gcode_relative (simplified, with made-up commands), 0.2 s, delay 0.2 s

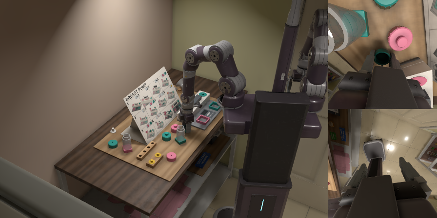R 288 -198 1140, 0 0 -100, 0 -100 0, 94. L 232 401 885, 1 0 -100, 90 44 1, 43. Base. Camera -1484 383 2250, 81 7 -58, 9 -100 0

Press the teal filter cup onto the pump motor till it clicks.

T2 G91 G1 X0.8 Y-0.2 Z14.0 A0.0 B0.0 C0.0 S33.5
